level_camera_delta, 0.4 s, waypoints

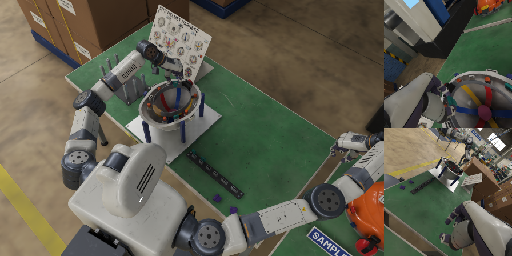R 538 1020 567, 0 100 0, -79 0 62, 11, tips 15 28 125, 16 65 125, 6 44 74, -10 41 66, -22 39 59. L -78 1084 999, 1 100 -1, -98 1 -21, 10, tips 15 -29 124, 15 -63 125, 7 -45 62, -10 -42 56, -22 -41 51. Base. Camera 2113, 0 83 56, 100 0 0

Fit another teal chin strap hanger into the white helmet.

R500500500499499499501t500500500i500501500m500500500r500500500l500500500 L464530562500484501490t501486496i502513496m500500500r500501501l501501501 B500500500
